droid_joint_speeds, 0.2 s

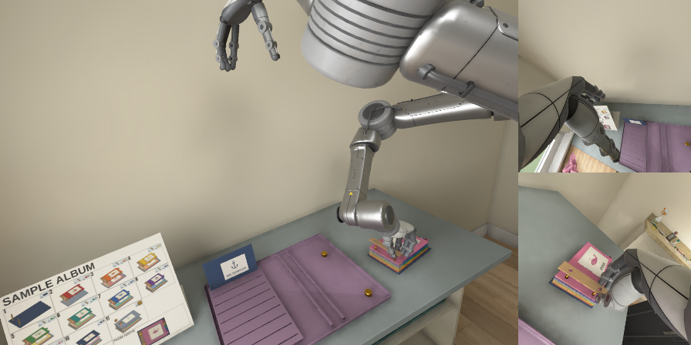R joints 81 27 -108 95 -82 89 23, 401 -114 76, -3 -3 -100, -51 -86 4, 15, tips 16 34 134, 25 65 135, 6 65 136, -11 59 131. L joints 113 43 -58 79 80 -101 59, 691 75 706, 0 0 -100, -100 0 0, 104, tips 9 10 133, 25 -112 135, 6 -113 135, -11 -113 131. Torso joints 809. Base. Camera 379 609 690, 51 -77 -38, -86 -48 -18

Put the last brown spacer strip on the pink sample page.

[-0.08, -0.10, -0.05, -0.17, -0.01, 0.04, -0.11, 1.00, 0.000, 0.000, 0.000, 0.000, 0.000, 0.000, 0.000, 0.000, 0.000, 0.000, 0.000, 0.000, 0.00, 0.00, 0.00, 0.00, 0.00, 0.00, 0.00, 0.00, 0.000, 0.000, 0.000, 0.000, 0.000, 0.000, 0.000, 0.000, 0.000, 0.000, 0.000, 0.000, 0.000, 0.000, 0.000, 0.00]
